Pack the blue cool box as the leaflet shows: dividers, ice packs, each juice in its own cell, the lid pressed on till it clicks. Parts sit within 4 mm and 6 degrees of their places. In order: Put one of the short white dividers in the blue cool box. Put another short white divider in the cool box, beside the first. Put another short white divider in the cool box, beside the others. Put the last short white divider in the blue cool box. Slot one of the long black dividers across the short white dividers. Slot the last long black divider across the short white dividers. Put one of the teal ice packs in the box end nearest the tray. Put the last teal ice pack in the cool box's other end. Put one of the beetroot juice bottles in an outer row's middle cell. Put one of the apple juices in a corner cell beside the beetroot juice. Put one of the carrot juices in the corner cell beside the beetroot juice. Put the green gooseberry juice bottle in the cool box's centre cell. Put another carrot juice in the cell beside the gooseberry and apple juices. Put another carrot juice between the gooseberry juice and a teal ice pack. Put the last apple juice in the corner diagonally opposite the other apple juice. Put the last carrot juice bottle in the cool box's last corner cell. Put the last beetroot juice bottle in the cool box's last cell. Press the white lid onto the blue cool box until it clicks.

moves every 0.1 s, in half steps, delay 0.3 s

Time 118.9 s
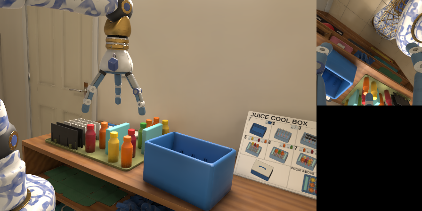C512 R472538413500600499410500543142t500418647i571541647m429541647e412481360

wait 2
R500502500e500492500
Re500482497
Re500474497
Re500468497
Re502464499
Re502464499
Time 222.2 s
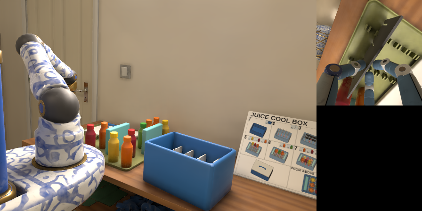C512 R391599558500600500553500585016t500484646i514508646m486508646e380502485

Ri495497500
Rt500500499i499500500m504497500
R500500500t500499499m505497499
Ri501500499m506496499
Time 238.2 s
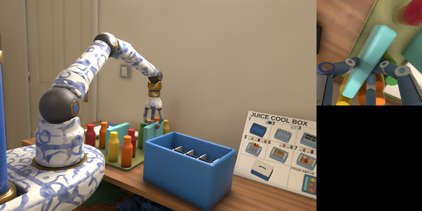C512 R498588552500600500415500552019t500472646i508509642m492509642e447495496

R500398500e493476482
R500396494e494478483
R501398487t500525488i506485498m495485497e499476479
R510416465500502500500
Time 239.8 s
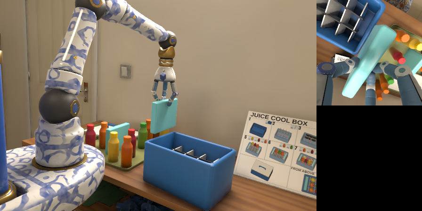C512 R509550499500600500421500561019t500472646i508509642m491509642e442465458

hold
R500496497
hold
hold
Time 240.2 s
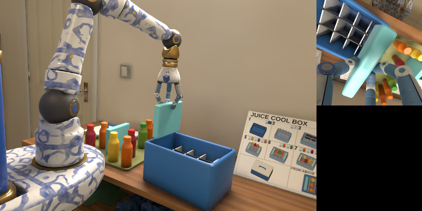C512 R511550488500600501422499563019t500472646i508509642m491509642e441464453

R500496500499500499500
R499500501
R496518504499502499500
R492538506
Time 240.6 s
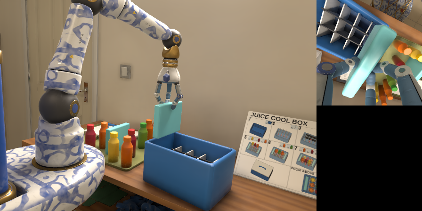C512 R511550488500600500422500563019t500472646i508509642m491509642e441464453

R492548506
R494550503
R497544500
R499534501
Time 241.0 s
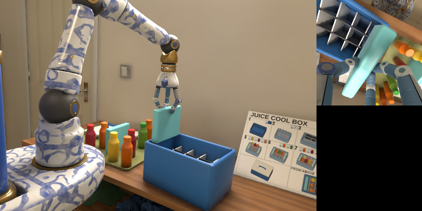C512 R510558489500600499423501563019t500472646i508509642m491509642e442465455

R500532500
R499534499
R499536499
R500536500
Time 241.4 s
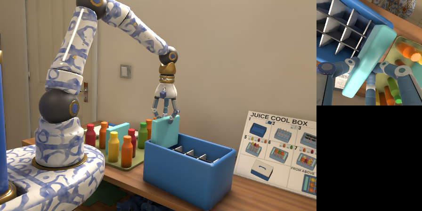C512 R509567490500600499423501563019t500472646i508509642m491509642e444466459

R500536500
R501532499
R499518499
hold
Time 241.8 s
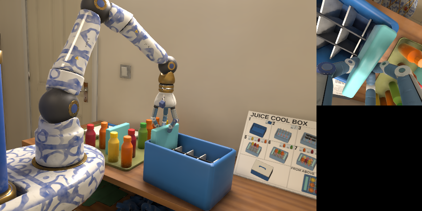C512 R509576490500600499423501563019t500472646i508509642m491509642e447469463

hold
hold
hold
hold
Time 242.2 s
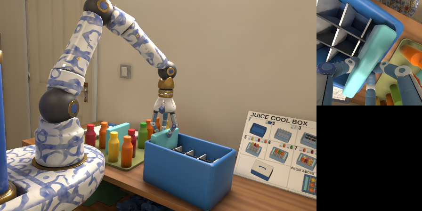C512 R509579490500600499423501563019t500472646i508509642m491509642e447469464

R500496500
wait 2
R493498504
R489500509
R487498510
R487498510t500526488i506487498m495487498
R486498511t500525490i506490499m494490499
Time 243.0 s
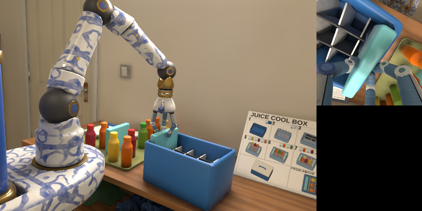C512 R508579490501600499423501563019t500470647i509507642m491507642e447469464

R483502514t500519493i502498500m498497500
R482502513t500507498m499498500
R483500511t500501500i499501500m501501500
R486500511t500501500i500501500m500501500
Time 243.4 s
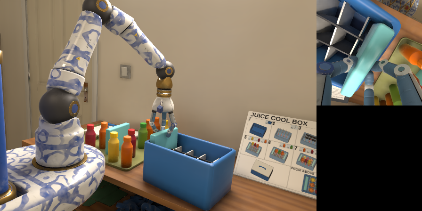C512 R507579491501600499423502563021t500468647i511505642m489506642e446469464

R489500509t500504499
R489500509t500506498i501501500m499501500
R489500509t500504498i505503500m495503500
R492502506t500504498i514508503m486508503
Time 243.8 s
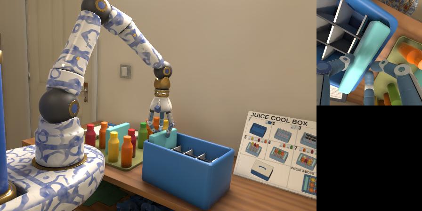C512 R505579493501600499423501563028t500459649i511506642m489506643e445469465

R494506503t500507497i515509503m485509503
R499514501t500509497i512507503m488507503e501506513
R499520501t500510498i507504502m493504502e503508517
R499520501t500511498i504502501m496502501e504508513
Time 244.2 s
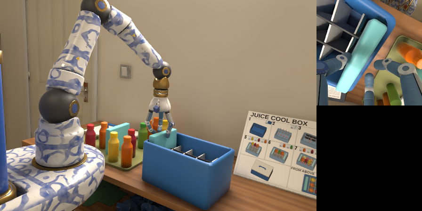C512 R504580493501600499423501563048t500455648i521513645m478513645e445469465

R497516500
R496508501t500512497
Rt500512497
hold
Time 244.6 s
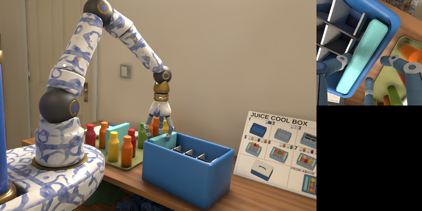C512 R505585493500600499423501563057t500457647i528517646m471517647e446471468

Rt500512497
Rt500513497
hold
R496508504t500513498
R497520503t500514498
R497524503
R496522501t500514497
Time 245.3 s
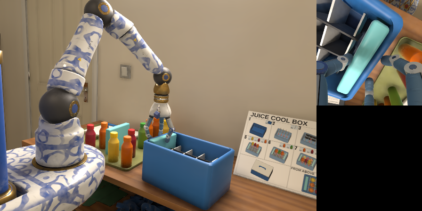C512 R505585493500600499423501563056t500458646i529517646m471517647e447471468

R496516501
R496510501t500508497i504502500m496502500
R496504501t500505498i506503500m494503500
R499500501i503502500m497502500
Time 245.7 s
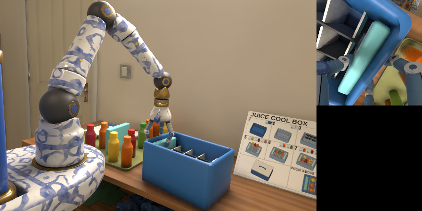C512 R506590492500600499423501563055t500461647i529517646m471517647e449473471

R500498500t500498500i506504500m494504500
R500496500t500494500i507504500m493504500
Rt500492500
Rt500492500
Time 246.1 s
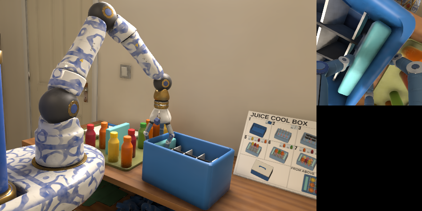C512 R506591492501600499423501563061t500461646i533519646m467519647e449473471

Rt500495501
Rt500499501
R500498500t500502500
R500484500t500503500
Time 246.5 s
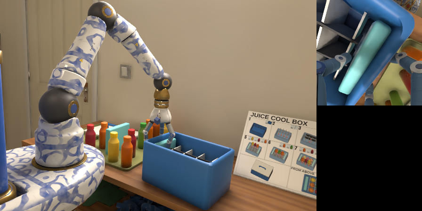C512 R506590492500600499422501563077t500452646i540523646m460523647e449473470

R499464501
R497440503500502500500
R496422504500506500500t500502500i499499500m501499500
R490424510501516501500t500507500i494496500m506496500
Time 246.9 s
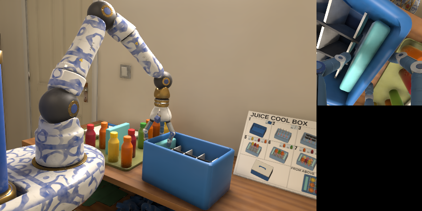C512 R506587492501600499423501563076t500454647i540523646m460523647e448471468

R482434516500530503500t500505500i496498500m504498500e469484480
R479446521499536501500t500510498i487493497m513493497
R477458526500538500500t500503500i498499500m503499500
R477466523500538500500t500504501i497498501m503498501
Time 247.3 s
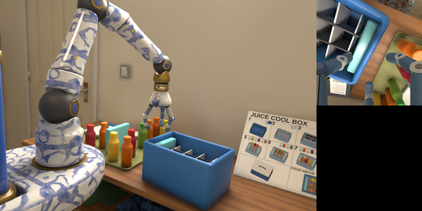C512 R503570494500600500431500573067t500459647i536521646m464521647e441466461

R479472521499536501500t500509498i489494497m511494497
R477480523500536503500t500501500i500500501m500499500
R479488521501536501500t500499501i501501501m498501501
R479492521500536500500
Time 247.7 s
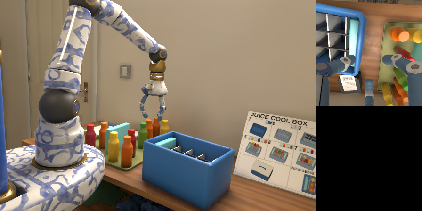C512 R498562500501600499455501589051t500466646i529517646m471517646e437465459

R477496523500538500500t500499500
R477498523501538501500i501500500
R479498521501536501500
R479496521500536500500
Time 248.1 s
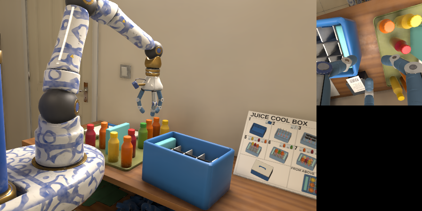C512 R494560505501600499483501599053t500465647i530517647m470517647e434465459

R479496521500536500500
R479498521501536501500e483506514
R479498521501538501500
R479498521500538500500
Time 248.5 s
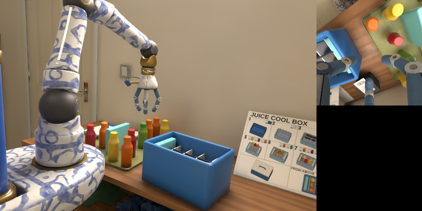C512 R489560510501600500511500599054t500465646i530517647m470517647e432465461

R479498521500536500500
R479496521501536501500
R477496523501536501500
R479498521500536500500
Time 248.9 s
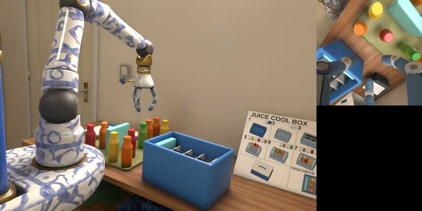C512 R484559514500600500540500592054t500465646i530517647m470517647e428466464

R479498521500536500500
R479498521501538501500
R479498521500538500500
R479498521500536500500
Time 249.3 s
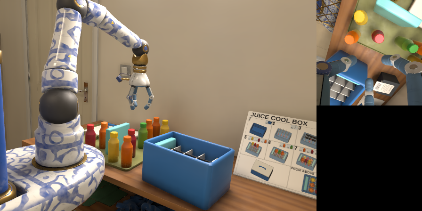C512 R479559519500600500564500577054t500465646i530517647m470517647e424468466

R477496523501536501500e479510516
R479496521501536501500
R479498521500536500500
R479498521500536500500
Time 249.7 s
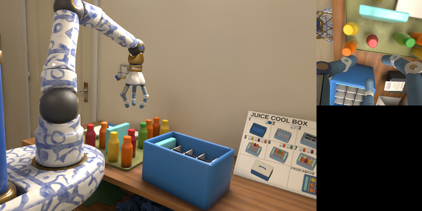C512 R475558524500600500583500555054t500465646i530517647m470517647e420470469

R477498523500536500500
R479498521500538500500
R479498521501538501500
R479498521501536501500
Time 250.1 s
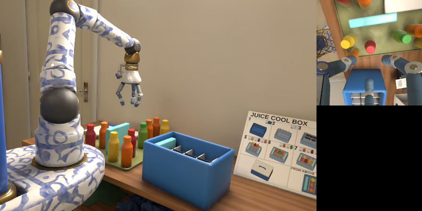C512 R470558529500600500596500529054t500465646i530517647m470517647e416472472

R479500521500536500500
R479506521500536500500
R479512521501536501500e476520521
R479518521501536501500
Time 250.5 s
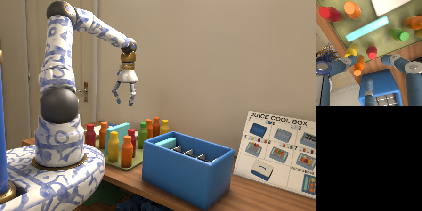C512 R465558534500600500600500500054t500465646i530517647m470517647e412475475

R477524523500538500500
R477534523500536500500
R479540521500536500500
R483540517501532501500
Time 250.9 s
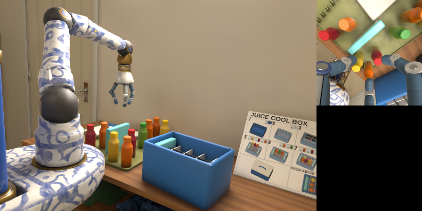C512 R460562539500600500596500472054t500465646i530517647m470517647e407480480

R486534514503524500500
R492522509501514499500
R497508503500506500500
hold
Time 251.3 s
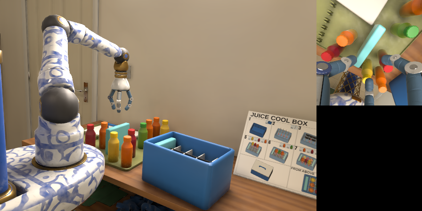C512 R456570543500600500586500450054t500465646i530517647m470517647e403485485

hold
R501522499
R504548499500498500500
R506562497
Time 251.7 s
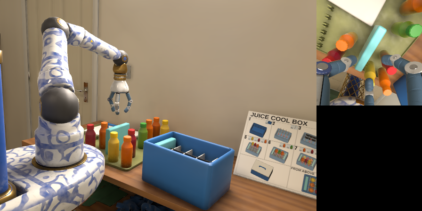C512 R456571544500600500585500447054t500465646i530517647m470517647e403486486

R504566496e497526523
R503560497e497526520
R501548499t500501500i499500500m501499500e499520516
R501540499t500503500i495497499m505497499
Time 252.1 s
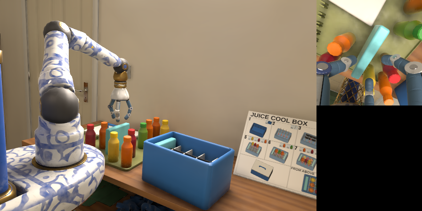C512 R457584543500600499585500448054t500465646i530517647m470517647e403490490

R501534499t500501500i498499500m502499500
R499520501t500506500i494497500m506497500
R496506501t500511500i491495500m509495500
Rt500505499i493496498m508496498
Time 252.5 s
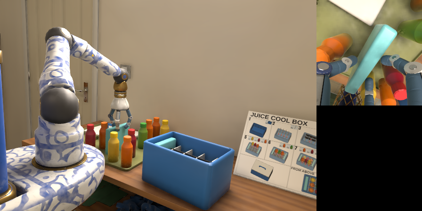C512 R457594543500600500585500448048t500467646i527516646m472516646e403495494

Rt500513495i482489492m519489491
Rt500522489i473483483m527483482
Rt500526486i474483482m525483482
Rt500530484i481483486m517483487
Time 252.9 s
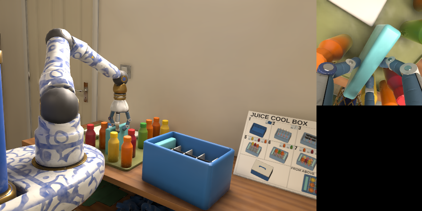C512 R456595543500600500585500448031t500473646i519512645m482512645e403495494

Rt500531484i490483491m509483493
Rt500528486i491482491m508481493
Ri491481490m507480492
R500490500t500527486i492481491m505480492
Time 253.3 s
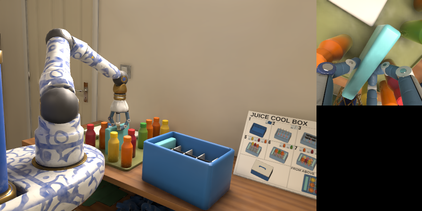C512 R456595543500600500585500448018t500474646i507511641m494511640e403495494

R500476500t500527487i494481492m503481494
R500464500t500526487i496482493m501482495
R501458499t500526488i498482494m499482496
R500440500t500525488i500483495m497482496
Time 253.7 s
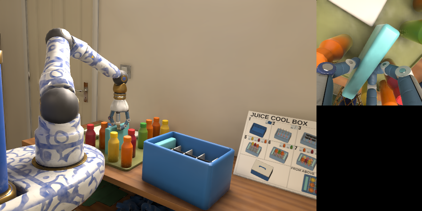C512 R456593543500600500586500448018t500473646i508510642m494510641e403494493

R500418500i501483496m495483497
R500404500t500524489i503483497m494484498e498470470
R501398499i504484497e500472472
R503396497t500524489m494485498
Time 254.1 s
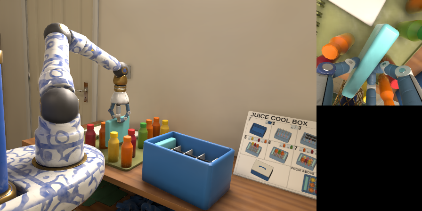C512 R456580543500600500586500448018t500472646i508509642m493509642e403488488

R508396491
R527414476t500524489i504485497
R554448452500502500500
R572476436500504500500m494486499e527478482
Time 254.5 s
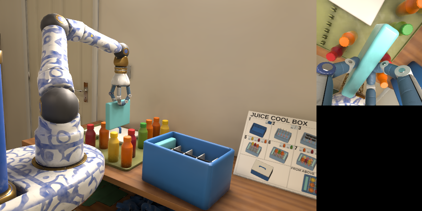C512 R457557542500600500585500448019t500472647i509509642m492509642e404481481

R576490432
R578496430500504500500
R579496429
R578496430499502499500
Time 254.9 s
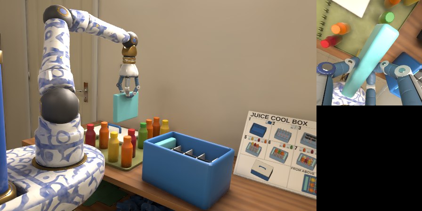C512 R471551530500600500585500447019t500472647i509509642m492509642e410476476

R578496430499504499500
R578496430e540496500
R579496429500502500500t500523489i505486497m494487498
R578496430499504499500
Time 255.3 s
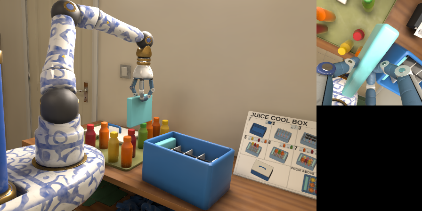C512 R488551514500600500583500444019t500472647i509509643m492509642e419472473

R578494430499504499500
R578496430t500526488i503484497m495485498
R576496432500504500500t500528486i501483496m496483498
R576496429i501482495m496483497e557510508
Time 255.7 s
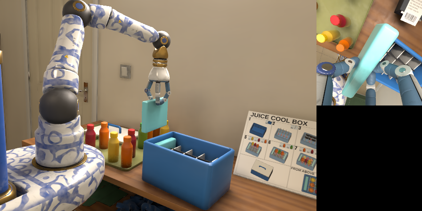C512 R506550498500600500582500442019t500472647i509509642m492509642e430472474

R576496429499502499500
R578496430500504497500t500527487i502483496m495484497
R578496430
R578496430499504499500t500526488i503484497m495485498
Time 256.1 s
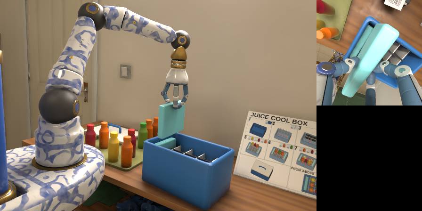C512 R523550483499600500581500441019t500472647i509508642m492508642e443474475

R578496430
R575496430500502500500t500525488i504485497m495486498
R575496430501504499500e573532483
R566496439t500524489m494486498
